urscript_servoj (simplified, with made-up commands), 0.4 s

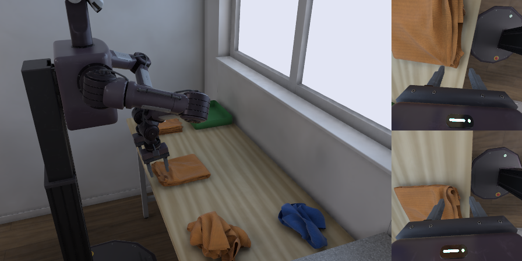R joints 77 19 -119 120 -67 -35 98, 281 -57 77, 14 1 -99, -99 0 -14, 60. L joints 70 31 -112 123 -71 -40 90, 280 93 78, 14 0 -99, -99 0 -14, 60. Torso joints 815. Base. Camera -5 -1254 892, 32 83 -45, 93 -36 -1
right: servoj([1.3518, 0.3351, -2.0753, 2.0913, -1.1701, -0.6072, 1.7187])
right: rq_move(115)
left: servoj([1.2197, 0.5426, -1.9527, 2.1453, -1.2415, -0.6971, 1.5675])
left: rq_move(117)
set_torso([0.815])
set_base([0.000, 0.000, 0.0000])

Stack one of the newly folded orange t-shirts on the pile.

right: servoj([1.3399, 0.3474, -2.0759, 2.0132, -1.1296, -0.5554, 1.6246])
right: rq_move(124)
left: servoj([1.2056, 0.5537, -1.9492, 2.0713, -1.1823, -0.6554, 1.4654])
left: rq_move(126)
set_base([0.000, 0.000, -0.0001])
